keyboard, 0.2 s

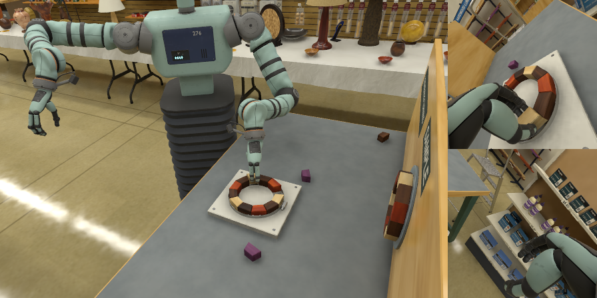R -572 434 818, 0 100 0, -37 0 -93, 41, tips 12 12 104, 17 66 105, 4 67 105. L 47 624 761, 0 100 1, -3 0 100, 20, tips 13 -24 104, 18 -55 105, 4 -56 105. Base. Camera 676, -4 56 83, 100 8 0

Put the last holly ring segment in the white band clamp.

L> f7 w1 x15
